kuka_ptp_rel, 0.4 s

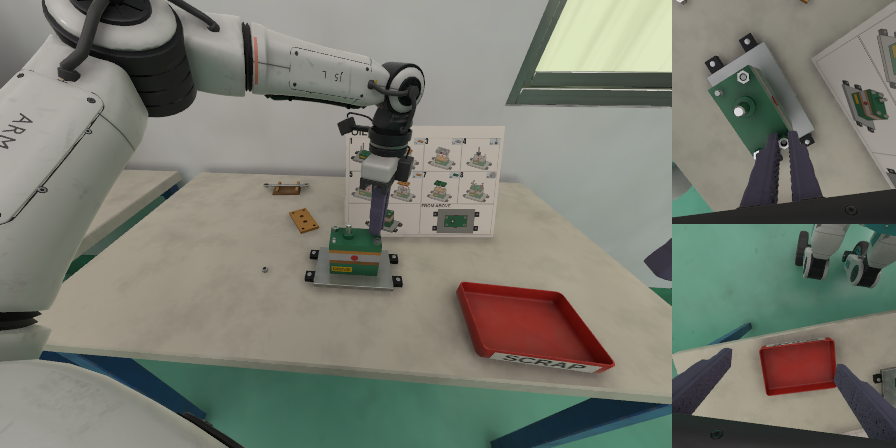R joints 145 47 -116 96 -52 103 -135, 400 -259 273, 0 1 -100, 0 100 1, 128. L joints 122 15 -123 74 -53 79 133, 532 106 124, 0 0 -100, 100 -5 0, 12. Torso joints 298. Base. Head 24 38. Camera 149 34 429, 72 32 -62, 40 -92 0

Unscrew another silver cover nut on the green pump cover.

R: PTP_REL {A1 0.03, A2 0.05, A3 0.00, A4 0.05, A5 0.00, A6 0.01, A7 0.01}
L: PTP_REL {A1 0.47, A2 -0.15, A3 -0.74, A4 0.17, A5 0.67, A6 -0.43, A7 6.91}
L: GRIP(22.5)
